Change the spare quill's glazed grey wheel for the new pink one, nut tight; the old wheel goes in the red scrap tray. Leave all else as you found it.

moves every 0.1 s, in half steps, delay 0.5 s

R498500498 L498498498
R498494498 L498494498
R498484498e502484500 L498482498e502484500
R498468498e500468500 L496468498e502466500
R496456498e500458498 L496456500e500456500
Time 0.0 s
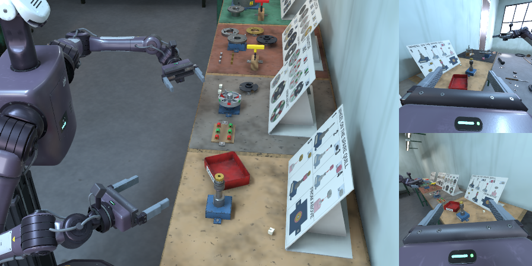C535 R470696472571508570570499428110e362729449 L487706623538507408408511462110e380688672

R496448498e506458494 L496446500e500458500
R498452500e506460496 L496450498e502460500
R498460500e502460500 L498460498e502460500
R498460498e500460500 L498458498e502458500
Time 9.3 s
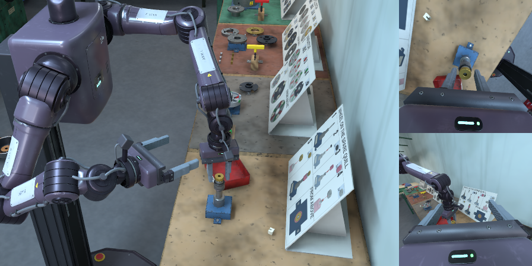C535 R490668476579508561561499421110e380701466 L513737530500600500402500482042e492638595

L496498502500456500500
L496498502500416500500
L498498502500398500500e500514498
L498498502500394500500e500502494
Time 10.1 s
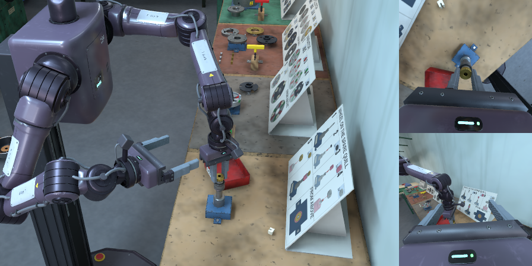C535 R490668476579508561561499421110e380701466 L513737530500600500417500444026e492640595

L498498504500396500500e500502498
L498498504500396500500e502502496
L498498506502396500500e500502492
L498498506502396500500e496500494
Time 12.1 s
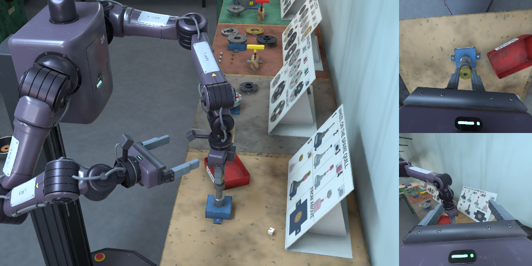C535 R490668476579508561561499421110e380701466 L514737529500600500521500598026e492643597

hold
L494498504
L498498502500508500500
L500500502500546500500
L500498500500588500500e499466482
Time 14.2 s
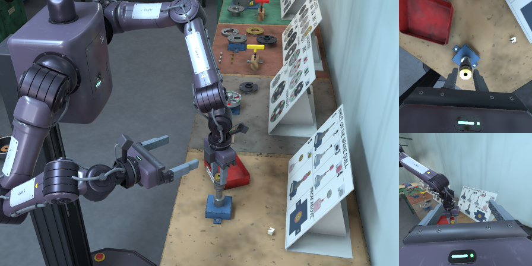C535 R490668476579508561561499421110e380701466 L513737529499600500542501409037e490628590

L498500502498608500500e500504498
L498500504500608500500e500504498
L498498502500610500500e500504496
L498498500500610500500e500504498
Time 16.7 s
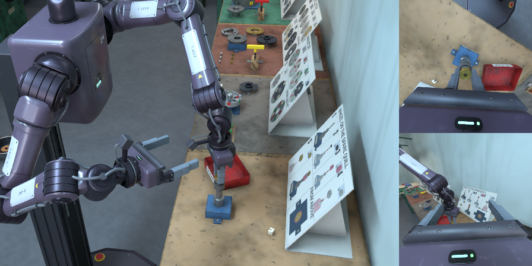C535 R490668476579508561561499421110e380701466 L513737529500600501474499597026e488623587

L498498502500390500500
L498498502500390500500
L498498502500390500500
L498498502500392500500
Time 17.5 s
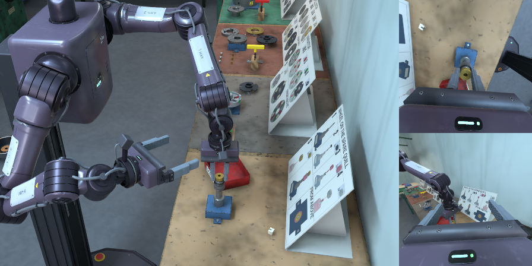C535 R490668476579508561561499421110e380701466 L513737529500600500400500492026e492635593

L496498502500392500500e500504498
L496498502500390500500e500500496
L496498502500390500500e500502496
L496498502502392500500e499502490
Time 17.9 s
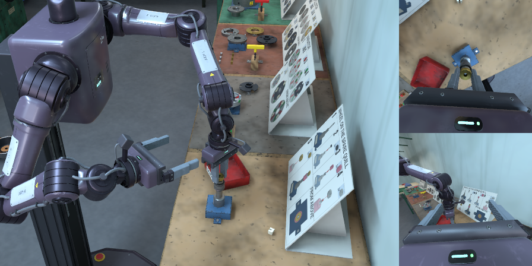C535 R490668476579508561561499421110e380701466 L513737529500600500440500420026e492640595

L498498502500392500500e500498494
L498498502500390500500e500500494
L498498502500390500500e498502496
L498498502500390500500e500500494
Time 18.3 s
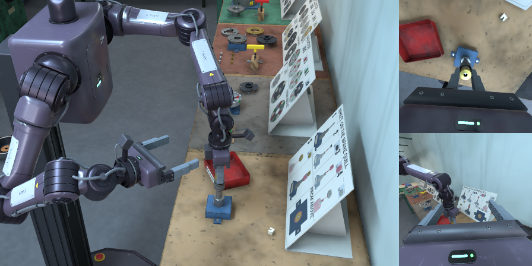C535 R490668476579508561561499421110e380701466 L513737529500600500518500402026e492640595

L498498502500390500500e500502494
L498498502500392500500e502506496
L498498502500390500500e498500496
L498498502500390500500e502500494
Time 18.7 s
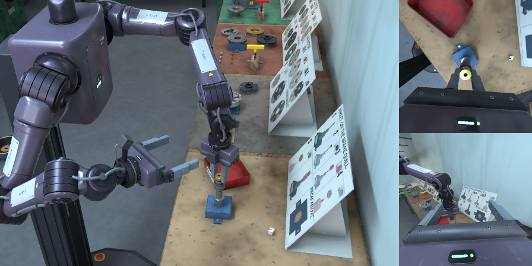C535 R490668476579508561561499421110e380701466 L513736530500600500585500447026e492640595

L498498502500392500500e502502494
L498498502500390500500
L498498502500398500500
L498498502500438500500e500510496
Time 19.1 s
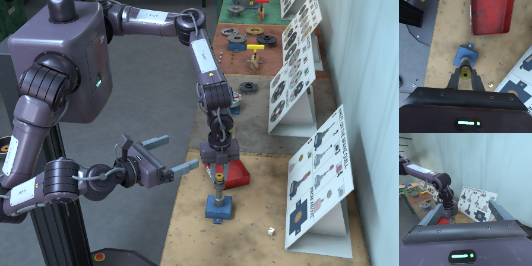C535 R490668476579508561561499421110e380701466 L513736530500600500596500527026e492640595

L498498502500478500500
hold
hold
hold
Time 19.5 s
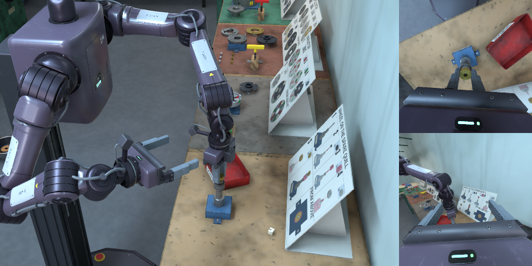C535 R490668476579508561561499421110e380701466 L513736529500600500544500590026e492641596

hold
hold
L500496502
hold
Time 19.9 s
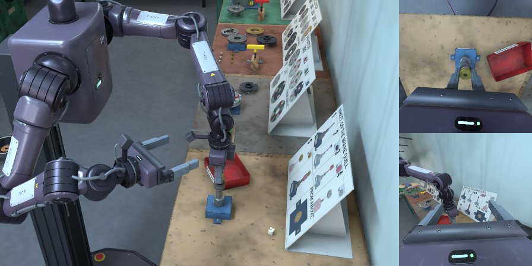C535 R490668476579508561561499421110e380701466 L513736529500600500517500599026e492643596

hold
L500496502500500500511
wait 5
L496498502500526500500
L496500502498570500500
L498500502498598500500
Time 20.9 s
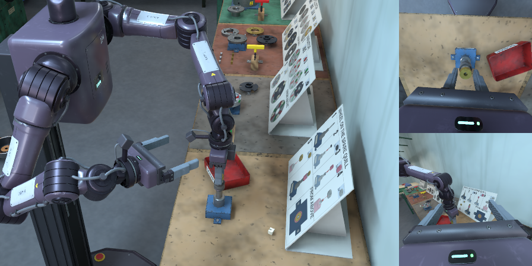C535 R490668476579508561561499421110e380701466 L514736529500600500517500599037e492642596

L498498504500608500500
L498498502500610500500e497468484
L498498502500608500500
L498498502500608498500
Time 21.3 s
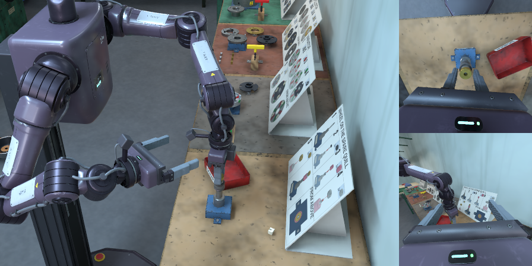C535 R490668476579508561561499421110e380701466 L513736529499600500532500595037e492642595

L498498502498610500500e493468486
L496498502498610500500
L498498504500608500500
L498498504500608500500e495492488
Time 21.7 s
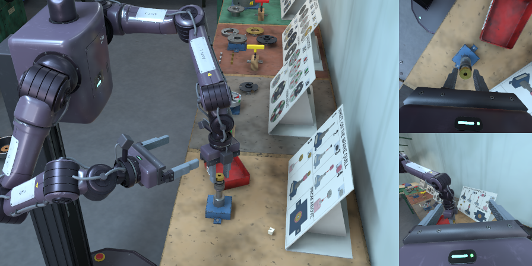C535 R490668476579508561561499421110e380701466 L514736529499600500591500541037e492637594

L498498502498610500500e498498494
L498500502498610500500e500502498
L498498502500608500500e500504498
L498498502500608498500e500506496
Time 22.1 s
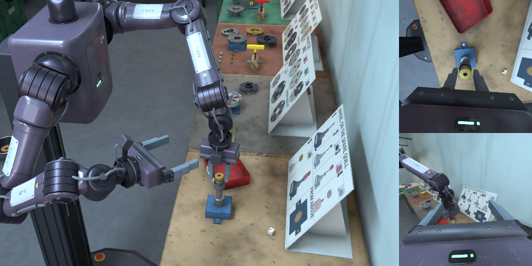C535 R490668476579508561561499421110e380701466 L513736529500600500592500460037e490629591

L496498502500610500500e500504498
L498498504500610500500e498496494
L498498502498610500500e498498494
L498498502498608500500e500504498
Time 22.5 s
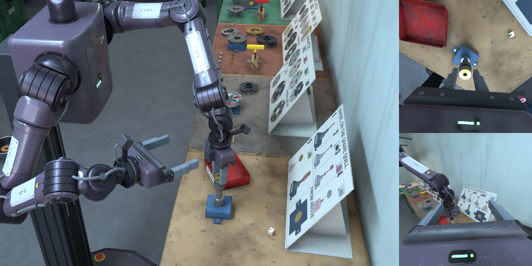C535 R490668476579508561561499421110e380701466 L513736529499600500532500405037e490627590

L498498502498608500500e500504496
L498498504500610500500e500504496
L498498502500610500500e498500492
L498500502498610500500e500502498
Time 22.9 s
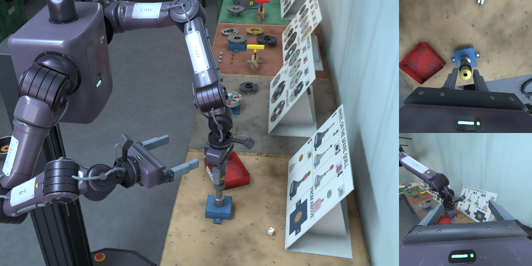C535 R490668476579508561561499421110e380701466 L514736529500600501451500413037e490627590

L498498502498610500500e500504498
L498498504500608500500e500504498
L498498502500608500500e498500492
L498498502500608500500e498498494
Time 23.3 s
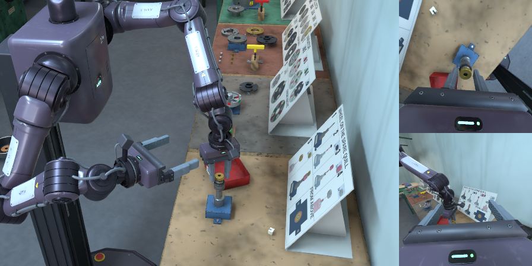C535 R490668476579508561561499421110e380701466 L513736529499600500403500478037e490627590

L498498502500610500500
L498498502500584500500
L496498502498540500500
hold
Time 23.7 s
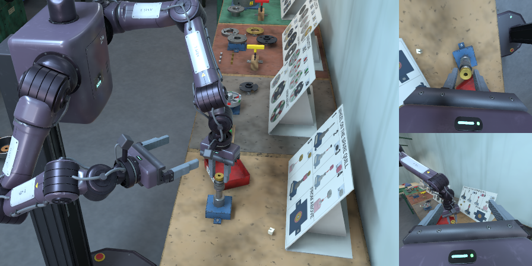C535 R490668476579508561561499421110e380701466 L514736529499600500418499557037e490627590

L498500504500500500500
L498500502500500500463
hold
L498498502
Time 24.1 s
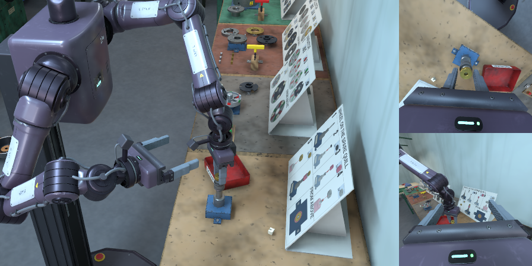C535 R490668476579508561561499421110e380701466 L514736529500600500473500596037e488624588

hold
hold
hold
L498498502500474500500
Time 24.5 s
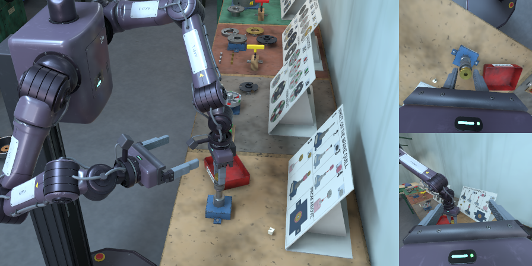C535 R490668476579508561561499421110e380701466 L513736529499600500474500597037e488624588

L498498502500430498500
L498498502500400498500
L498498502500392500500
L498498502500392500500
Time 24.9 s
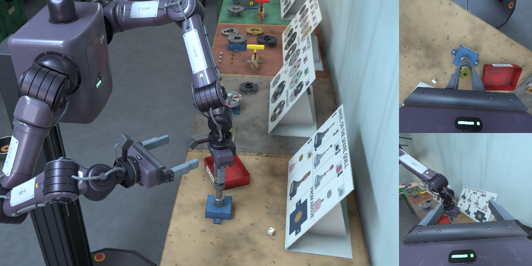C535 R490668476579508561561499421110e380701466 L513736529499600500474500597026e488624588

L498498502500392500500
L498498502500390500500
L498498502500390500500
L498498502500390500500
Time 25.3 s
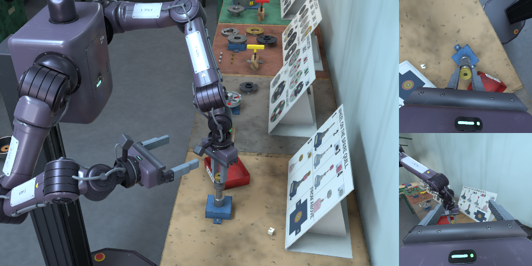C535 R490668476579508561561499421110e380701466 L513736529500600500427500568026e490628590

L498498502500390500500e502522502
L498498502500392500500e500510498
L498498502500392500500e500500494
Re504500496 L498498502500390500500e498500494
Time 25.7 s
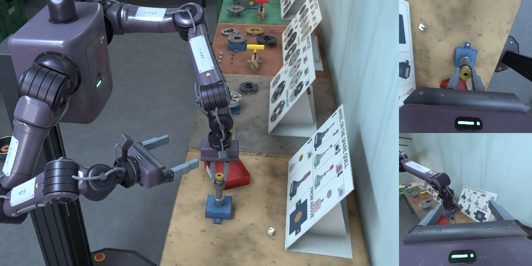C535 R490668476579508561561499421110e380701466 L513736529500600500400500492026e492635593

L498498502500390500500e498498496
L498498502500390500500e500500496
L498498502500392500500e500502494
Re502498498 L498498502500390500500e498502492
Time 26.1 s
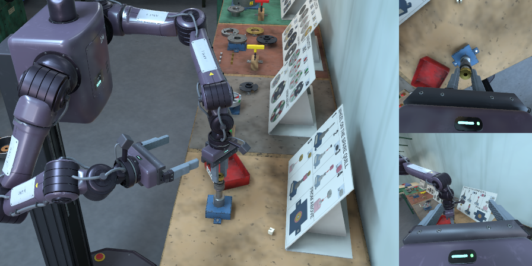C535 R490668476579508561561499421110e380701466 L513736529500600500439500421026e492640595

L498498502500390500500e500498494
L498498502502392500500e500504492
L498498502502392500500e498502492
L498498502500390500500e500498494
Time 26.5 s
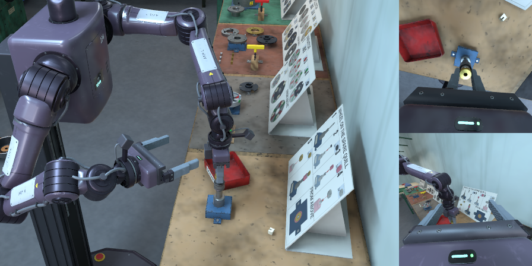C535 R490668476579508561561499421110e380701466 L513736529500600500518500402026e492639595

L498498502500390500500e500500494
L498498502500392500500e500504496
L498498502500392500500e500498494
L498498502500390500500e502498494
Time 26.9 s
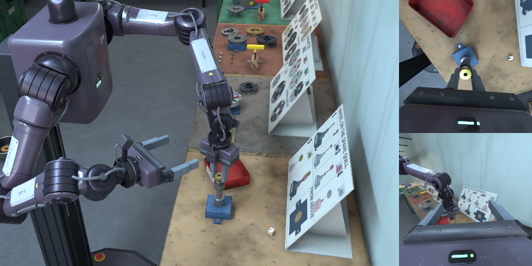C535 R490668476579508561561499421110e380701466 L513736529500600500585500447026e492639595

L498498502500390500500e502504496
L498498502500390500500
L498498502500390500500
L498498502500416500500
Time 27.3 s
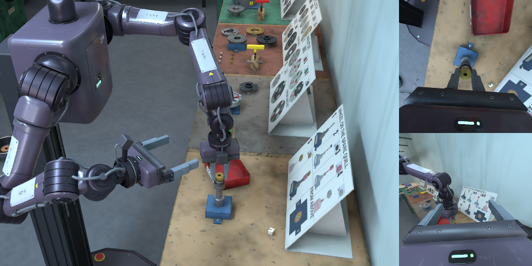C535 R490668476579508561561499421110e380701466 L513736529500600500596500527026e492640595

L498498502500460500500
hold
hold
L498498502500500500510
